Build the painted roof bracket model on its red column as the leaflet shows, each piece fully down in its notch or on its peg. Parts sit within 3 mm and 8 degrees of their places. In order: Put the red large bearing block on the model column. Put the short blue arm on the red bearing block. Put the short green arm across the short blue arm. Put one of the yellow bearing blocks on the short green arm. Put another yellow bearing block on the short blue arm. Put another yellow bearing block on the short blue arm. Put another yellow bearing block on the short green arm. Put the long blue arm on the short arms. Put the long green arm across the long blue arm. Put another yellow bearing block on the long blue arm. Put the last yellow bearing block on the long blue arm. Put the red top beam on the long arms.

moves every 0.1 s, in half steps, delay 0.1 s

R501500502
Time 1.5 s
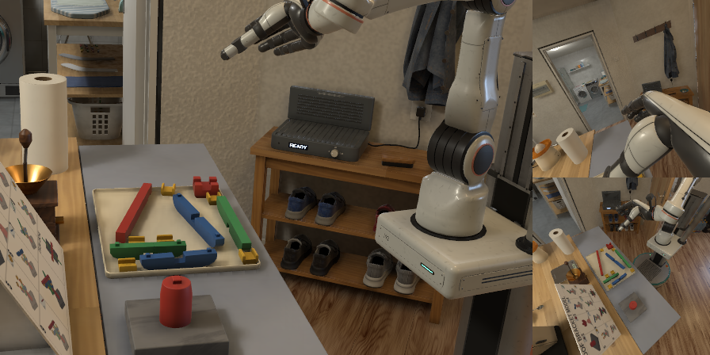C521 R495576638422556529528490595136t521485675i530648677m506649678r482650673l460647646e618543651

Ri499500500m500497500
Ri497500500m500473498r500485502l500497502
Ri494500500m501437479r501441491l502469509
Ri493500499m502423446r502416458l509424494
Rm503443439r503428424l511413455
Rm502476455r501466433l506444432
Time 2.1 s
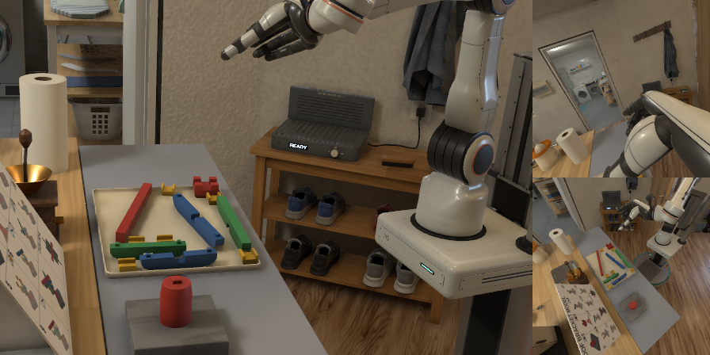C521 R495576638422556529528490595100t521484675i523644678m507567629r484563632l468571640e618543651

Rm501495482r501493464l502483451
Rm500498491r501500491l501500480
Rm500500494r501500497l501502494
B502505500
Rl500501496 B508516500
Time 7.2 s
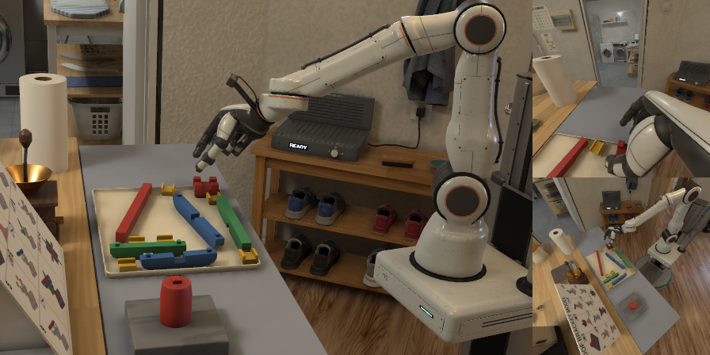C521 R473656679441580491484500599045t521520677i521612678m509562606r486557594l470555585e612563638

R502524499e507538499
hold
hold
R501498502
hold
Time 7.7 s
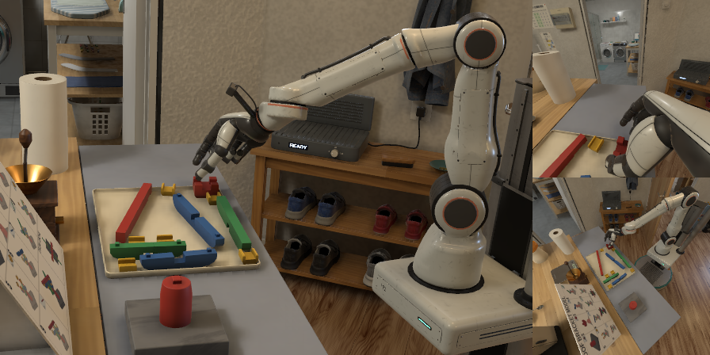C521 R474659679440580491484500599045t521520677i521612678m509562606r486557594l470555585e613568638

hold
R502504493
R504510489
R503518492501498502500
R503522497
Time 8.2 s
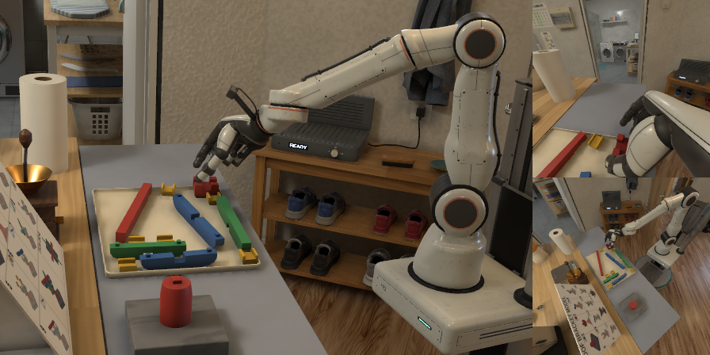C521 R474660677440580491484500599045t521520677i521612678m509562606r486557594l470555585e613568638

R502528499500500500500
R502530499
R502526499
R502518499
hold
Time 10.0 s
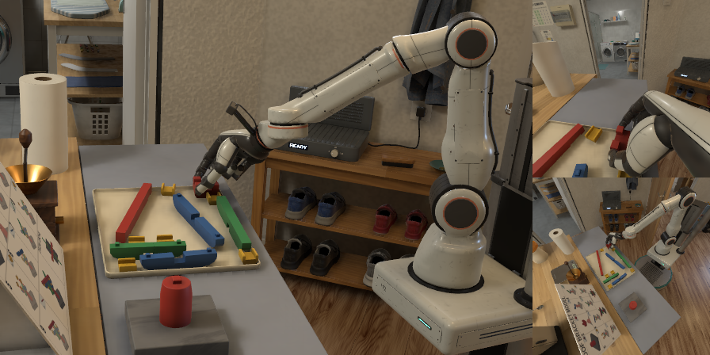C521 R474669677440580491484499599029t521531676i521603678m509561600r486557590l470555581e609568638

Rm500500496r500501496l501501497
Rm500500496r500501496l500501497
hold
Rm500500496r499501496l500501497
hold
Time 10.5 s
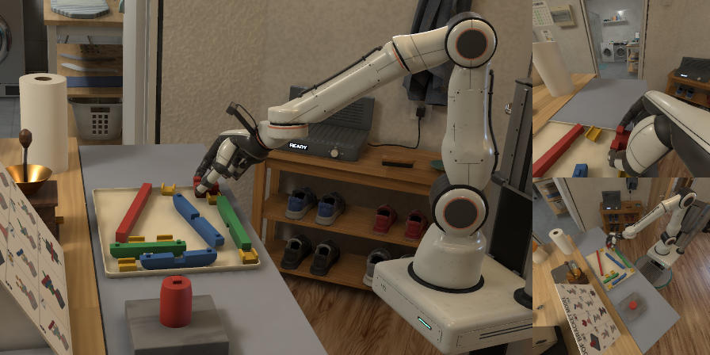C521 R474669677440580491484499599029t521531676i521602678m509561594r486558584l470557575e609568638

R503498500m500501497r500501497l500501498
Rm500502498r500502498l500501498
hold
hold
R500482500
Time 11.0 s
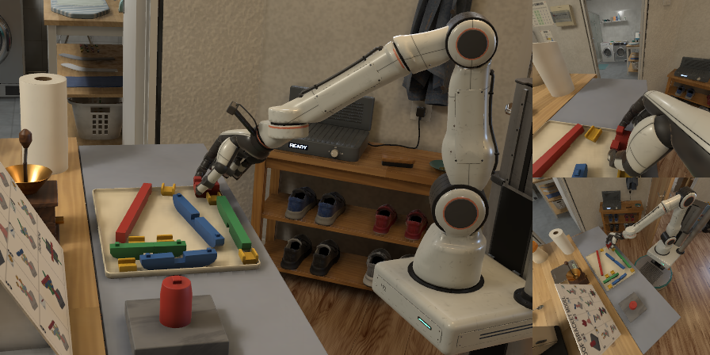C521 R474668677440580491484499599030t521531676i521602678m509563589r486560580l469559572e609568638

R500464500
R500440494
R501424483
R504426452
R504440422
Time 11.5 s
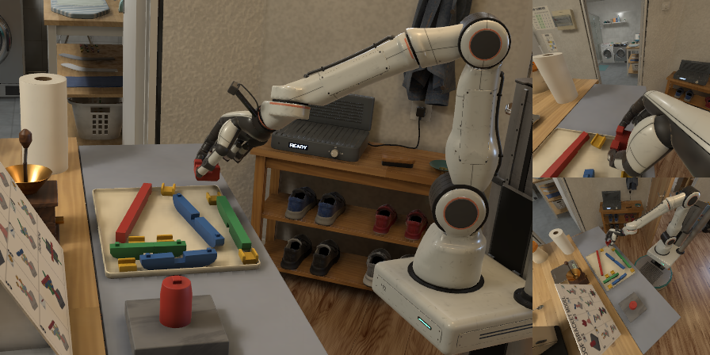C521 R475653673440580491484499599030t521531676i521602678m509563589r486560580l469559572e617568637

R504456404502498499500
R505466398
R505474395499496498500
R504476394499494498500
R504480394
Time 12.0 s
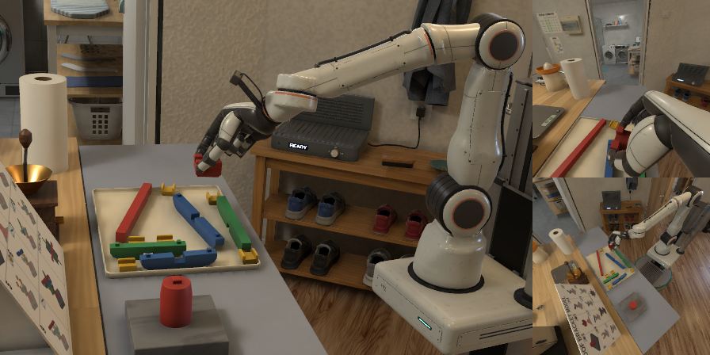C521 R476644645441580491483498598030t521531676i521602678m509563589r486560580l469559572e621568638

R504482394499496498500t500522496m500501499r499501499
R504484394499496498500
R504486394499496498500
R504488394499496498500
R504488391499494498500
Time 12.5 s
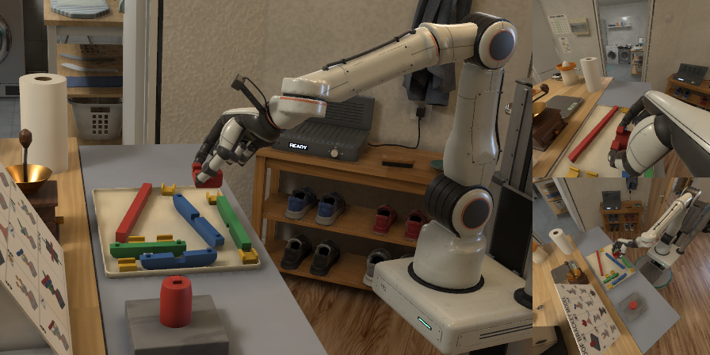C521 R477640619441580490481498598031t520531677i521602678m509564589r485561579l469559572e616568637

R505488393
R505488393499496498500
R504490394499496498500
R505492393t502522495
R507492391499496498500
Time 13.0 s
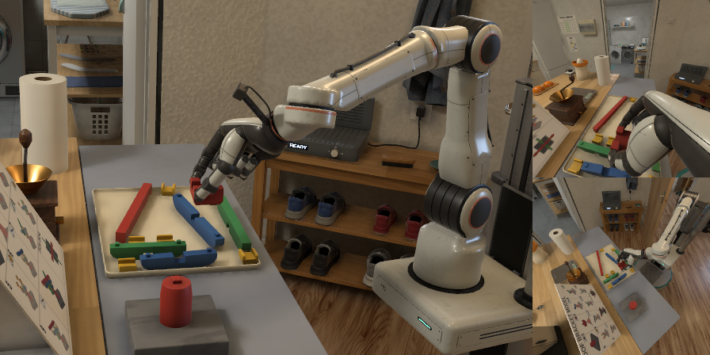C521 R479636587443581489479498598031t520531677i521602678m509564589r485561579l469559572e605569627

R504492394500494500500
R504492394
R505494395
R505496390497496500500
R505496393
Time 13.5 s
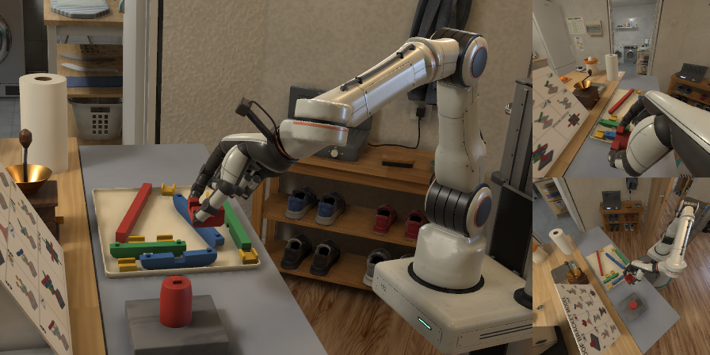C521 R481635560443582488477498597031t520531677i521602678m509564589r485561579l469559572e597573615

R505498395500496500500
R505500395500496500500
R503502402498496501500
R503506415
R503514445t503523495i503478495
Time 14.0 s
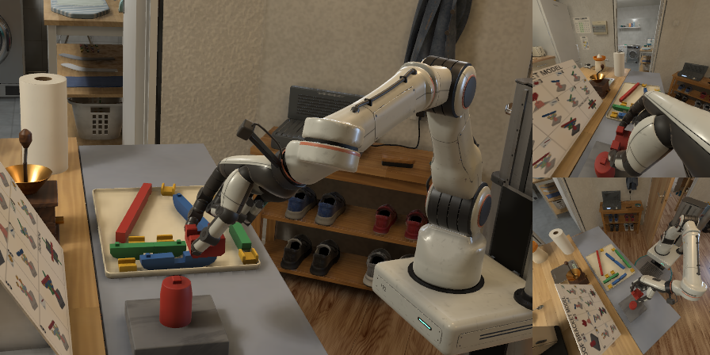C521 R482635532444582488475498597031t520531677i521602678m509564589r485561579l469559572e589583596

R502522475
R500516494
R501508502
R501502504
R500500503499498498500
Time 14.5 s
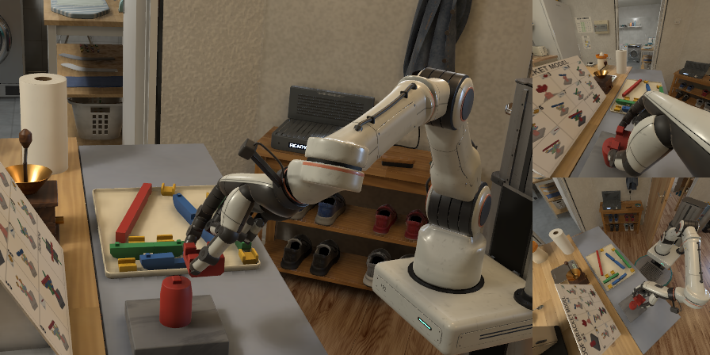C521 R483639526444582487475498597031t521531677i521602678m509564589r485561579l469559572e587587590

R500498503
hold
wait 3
R502496506
hold
R501496504
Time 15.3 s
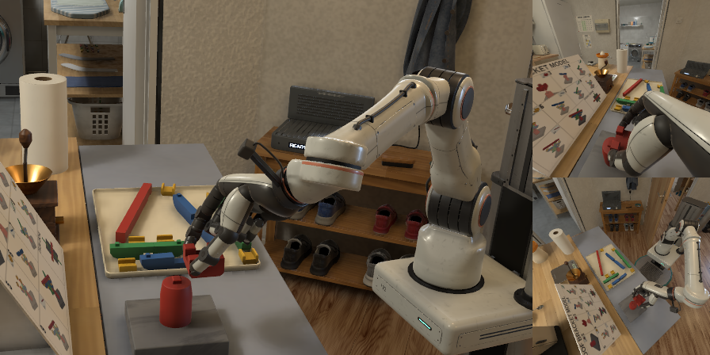C521 R482640526444582486474499596031t521531677i521602678m509564589r485561579l469559572e587587591

R500498503
hold
R500498503
R489500499498500501500
R476502497497502503500
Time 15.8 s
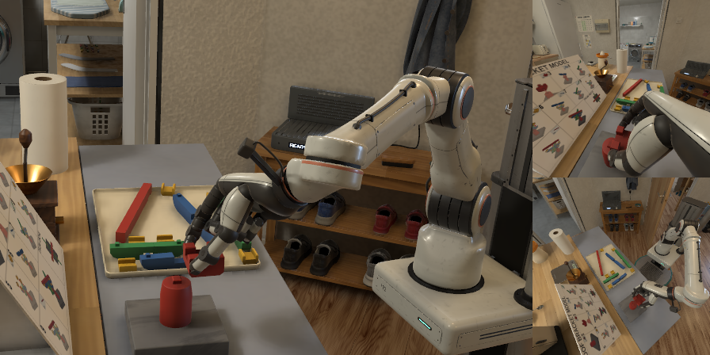C521 R482639526444582486474499596031t521531677i521602678m509564589r485561579l469559572e586587591

R469504495
R469504495497500503500
R470502496
R473502497497500503500
R483502499
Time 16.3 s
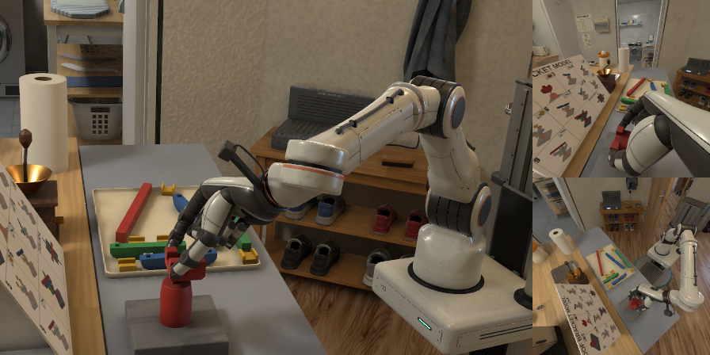C521 R474641525443581485475500597031t521531677i521602678m509564589r485561579l469559572e582591588

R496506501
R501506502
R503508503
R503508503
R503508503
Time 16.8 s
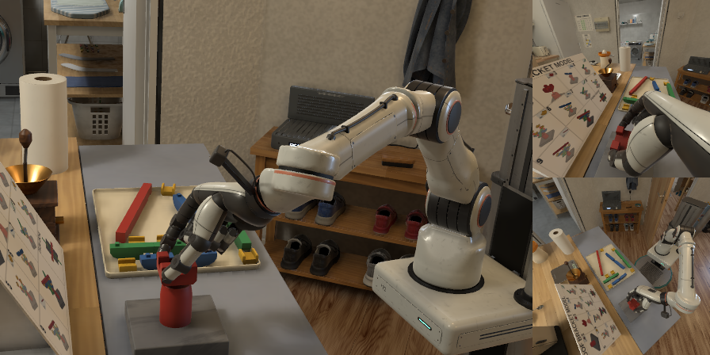C521 R472643524442580484475501597031t521531677i521602678m509564589r485561579l469559572e581593587

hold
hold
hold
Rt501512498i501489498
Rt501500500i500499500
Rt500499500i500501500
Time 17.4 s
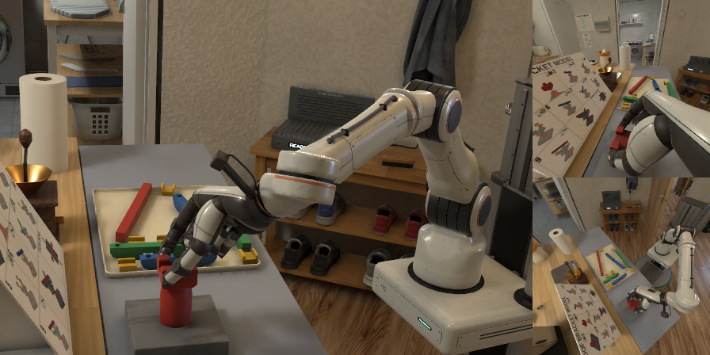C521 R472644524442580484475501597031t521531677i521602678m509564589r485561579l469559572e581593587

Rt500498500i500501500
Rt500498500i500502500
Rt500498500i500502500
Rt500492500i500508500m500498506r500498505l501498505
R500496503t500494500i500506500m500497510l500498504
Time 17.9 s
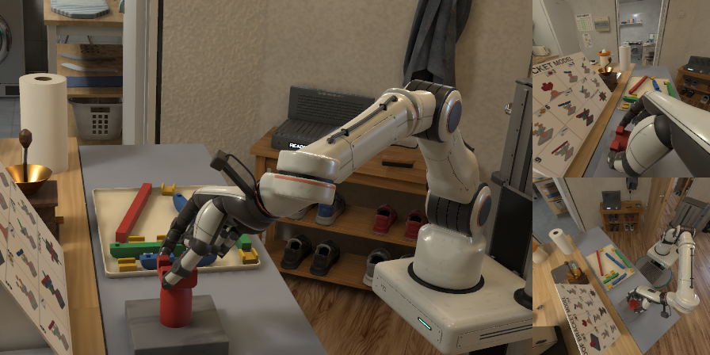C521 R472644524442580484475501597036t521527677i521606678m509564589r485561579l469559572e581593587

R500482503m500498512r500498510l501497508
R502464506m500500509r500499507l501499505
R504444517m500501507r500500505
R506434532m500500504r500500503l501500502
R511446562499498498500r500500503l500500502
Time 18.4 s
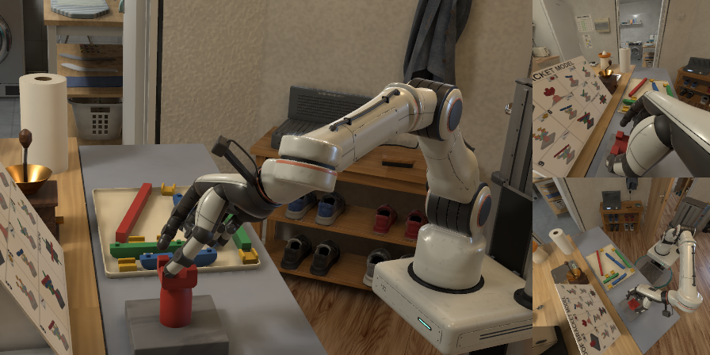C521 R473636526442580484475501597043t521522677i521611678m509562604r486558590l469556580e583590590

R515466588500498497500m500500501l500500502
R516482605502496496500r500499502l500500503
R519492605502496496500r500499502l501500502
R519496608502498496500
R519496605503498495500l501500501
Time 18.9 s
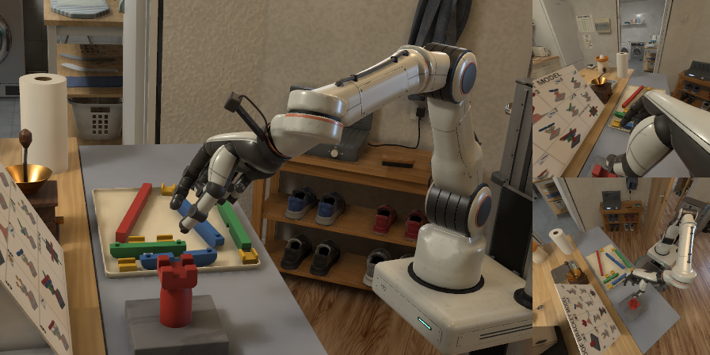C521 R477629550445581482471501596044t521522677i521611678m509562605r486557594l469556584e594575611

R519498605503498495500
R519502605503498495500
R517520599502498496500
R515542590503498497500
R513566570503500497500
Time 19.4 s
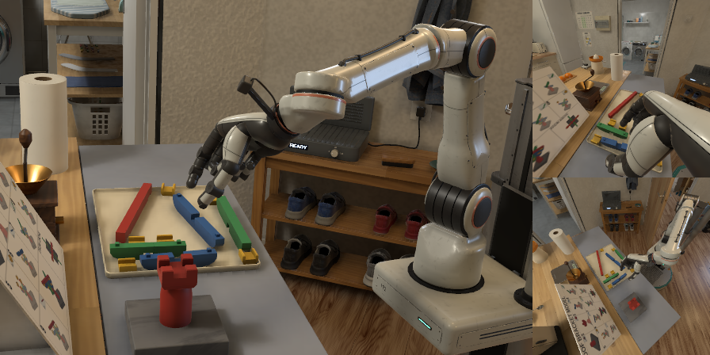C521 R481633577448584481467501595044t521522677i521611678m509562605r486557594l470556585e607569628

R510580552
R507588533
R506580519502500499500
R503564510
R502546506
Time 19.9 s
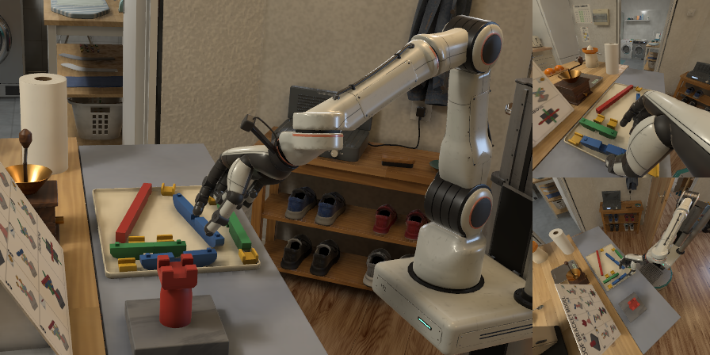C521 R483655588450584482467500594044t521522677i521611678m509562605r486557594l470556585e606569629

R501524502
hold
hold
hold
R501498502
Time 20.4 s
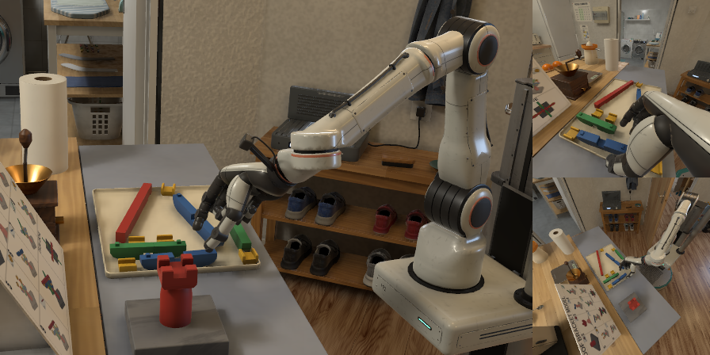C521 R483659588450585482467500594044t521522677i521611678m509562605r486557594l470556585e605569628

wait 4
R500500500
hold
hold
hold
Rt500507500i500494500
R501500502t500512500i500489500
R500502500t500513500i500488500
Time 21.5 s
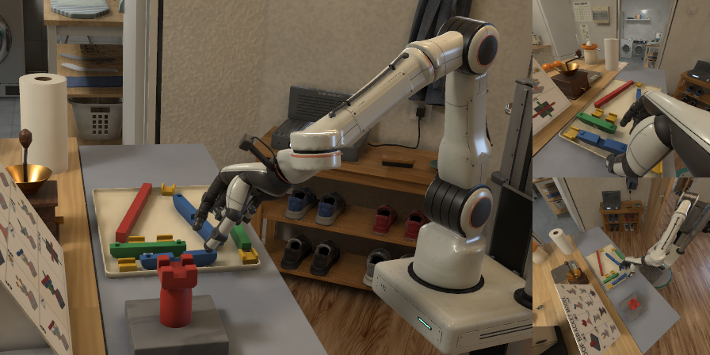C521 R483659587450585482467500594039t521525677i521608678m509562605r486557594l470556585e605569628

R500504500t501502500i501497500
Rt501509498i501491498m500500498r500500497l500500498
R501504502t500503500i500496500m500500501r500500499l501500500
R501510502t500507499i500493499m500500499r500500499l500500499
R501520502t499498501i499502501m500500501r500500501l500500501
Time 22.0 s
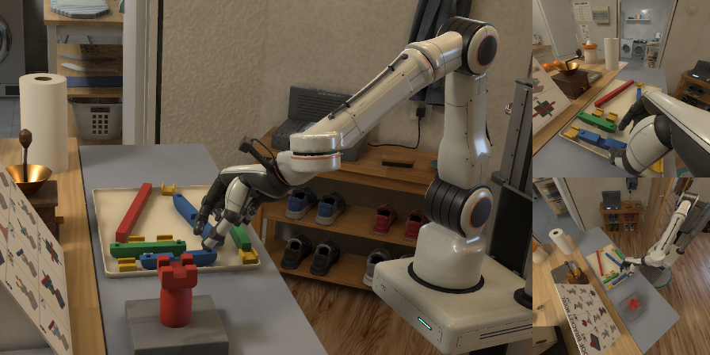C521 R483660587450585482467500594021t522537676i522597677m509562604r486557593l470556584e605569627

R501528502t500502500i500498500
R501530502t501508498i501492498m500500497r500501497l501500498
R501524502t500499500i500499500m500500501r500500501l501500500
R501516502r500500501
R501508502l500500502
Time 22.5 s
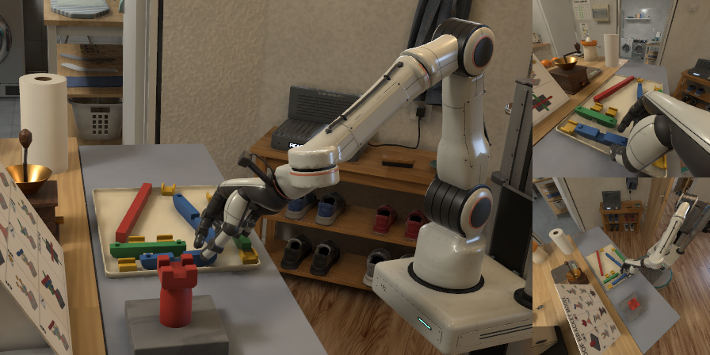C521 R483667587450585482467500594013t522542675i522592677m509561603r486557592l470556583e602570625

hold
R501500502
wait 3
Rt500506500i499495500
R501498502t500511500i500490500
Rt500512500i501489500
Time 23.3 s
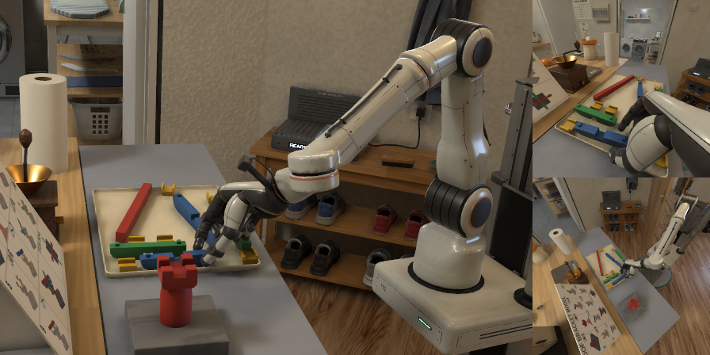C521 R483669587450585482467500594020t521537676i522596678m509561605r486557594l470556585e602570625

Rt500511500i501488500
Rt500500499i500498500
Rt501506497i501492497m500500498r500500498l501500498
Rt502515495i503485494m500499495r500500496l501500496
Rt502521493i503481492r500500496
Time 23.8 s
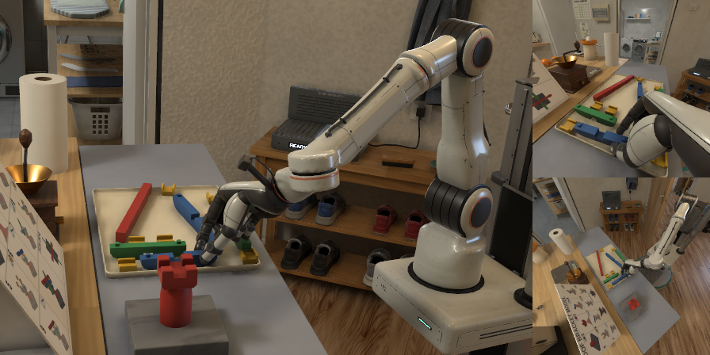C521 R483669587450585482467500594005t521547676i522584678m509562605r486557593l470556584e602570625

Rm500500495r500500496l501501496
Rt502520493i503481493m500500495r500500496l501501496
Rt502520494r500500496
Rm500500496r500501496l500501497
Rm500500496r500501496l500501497
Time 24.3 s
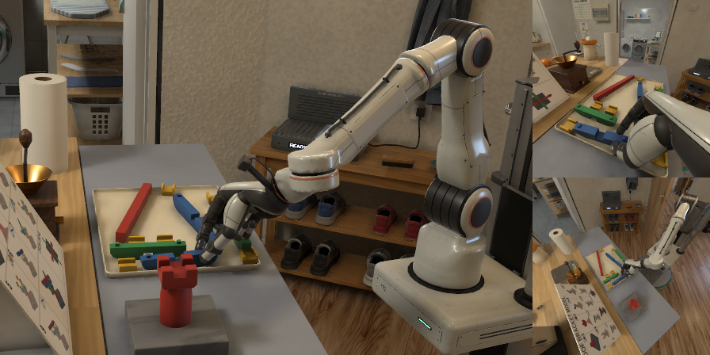C521 R483669587450585482467500594003t521549675i523584677m509561597r486557587l470557578e602570625

R501490502
R501474502m500500496r500501496l500501497
R500452500
R500430500m500501497r499501497l500501498
R497414490500494500500m500502498r499502498
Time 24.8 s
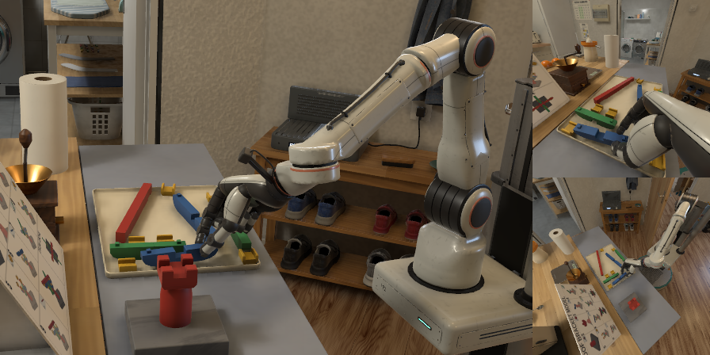C521 R483661587450585482467500594003t521549676i523584677m509562592r486558581l469558573e605569627

R493412474500484500500
R491420462500474500500
R490440461498468501500
R489454462497464503500
R490464464497462503500
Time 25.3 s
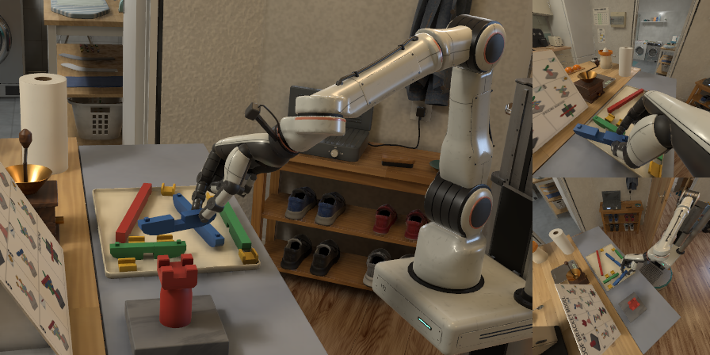C521 R481643579454585474451500587004t521549676i523584677m510564590r486560580l469559573e610568631

R491470465497462503500
R491474465497462503500
R490476467497462503500
R490480467497462503500
R490482467496462501500
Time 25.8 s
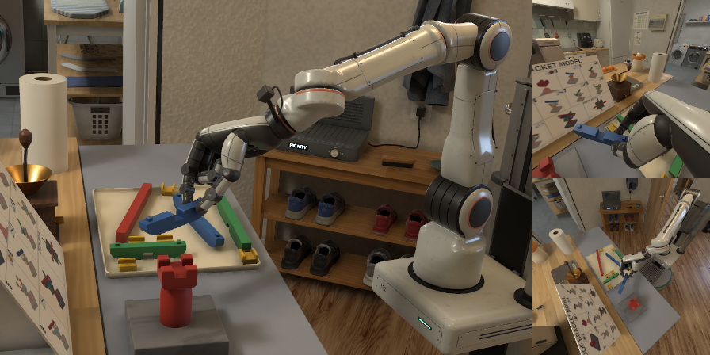C521 R479634567466584457422500562004t521549676i523584677m510564590r486560580l469559573e613568634

R490482467496464501500
R488484465497462503500
R490488467497462503500
R487486466496464501500
R487486466496464501500
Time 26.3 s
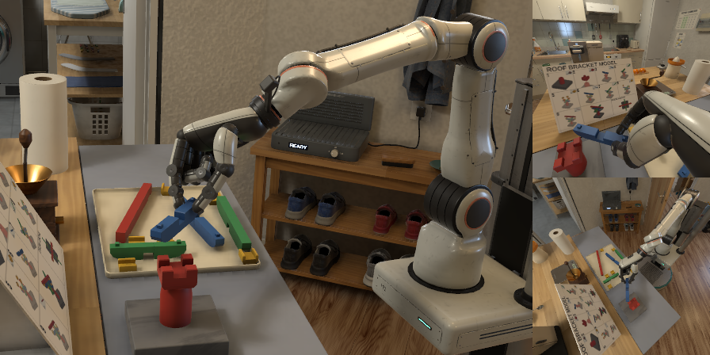C521 R477631556483583447405500531004t521549676i523584677m510564590r486560580l469559573e609568633

R487490466497464500500
R487490464496462501500
R487492461494462500500
R486494459494462500500
R486498459494466500500
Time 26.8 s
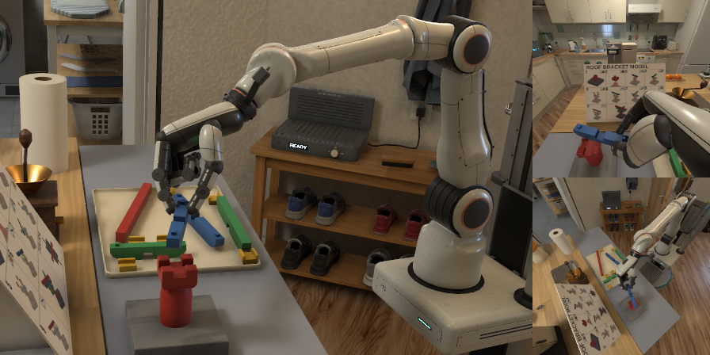C521 R475628547500583444400500500004t521549676i523584677m510564590r486560580l469559573e601570630

R489502459494468500500
R493510467496476501500
R495522478497488500500
R498524491
R500516500
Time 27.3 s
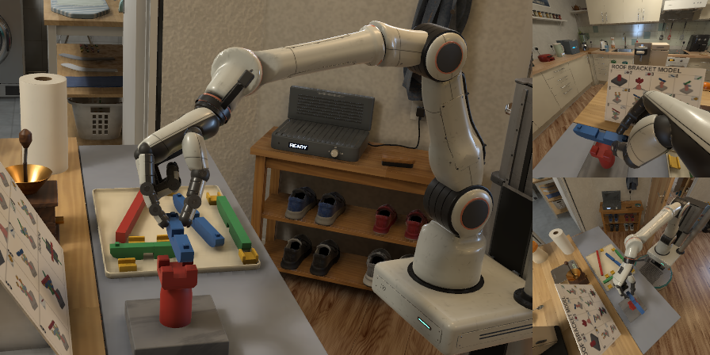C521 R473630537515582445403500475004t521549676i523584677m510564590r486560580l469559573e589573625

R503506503t504519494m500500499r500502499
hold
R501500502
hold
hold
